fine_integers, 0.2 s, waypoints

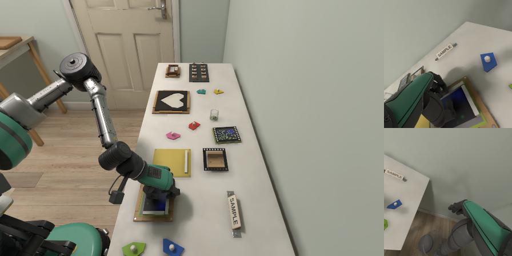R 571 -98 1045, 0 -1 -100, 99 -11 0, 96, tips 15 -12 123, 21 106 124, 4 106 125, -13 107 122, -28 104 102. L 584 222 814, 0 0 -100, -97 -25 0, 9, tips 17 -29 106, 18 -64 108, 6 -43 74, -10 -40 66, -22 -39 59. Base. Camera 730 -74 1410, -14 72 -68, 98 20 1
57122,-9783,104456,23330,20973,-76,9600,1495,-1206,12306,2111,10565,12424,396,10633,12532,-1254,10669,12163,-2814,10436,10223,58395,22215,81385,-24818,19204,-5,932,1745,-2939,10646,1801,-6405,10837,602,-4336,7393,-995,-4011,6562,-2160,-3897,5920,0,0,0

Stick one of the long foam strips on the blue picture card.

57166,-9792,104417,23333,20973,-82,9600,1492,-1200,12307,2112,10562,12425,393,10631,12533,-1256,10666,12164,-2815,10434,10224,58420,22218,80738,-24823,19216,33,975,1744,-2933,10638,1801,-6393,10828,601,-4343,7344,-1026,-4000,6532,-2169,-3932,5941,-5,0,1
